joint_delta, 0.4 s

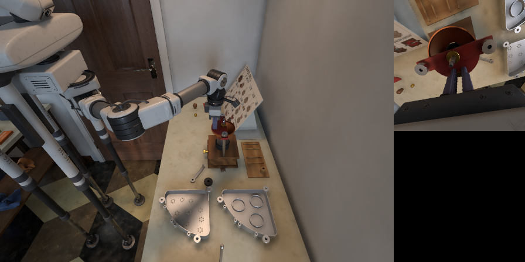R joints 49 103 -90 96 -77 89 54, 765 -2 220, -1 0 -100, -11 -99 1, 12. Torso joints 668. Base. Camera 720 -667 786, -4 74 -67, 100 1 -5

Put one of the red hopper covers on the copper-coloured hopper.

R500499499501499499500510 B500500500
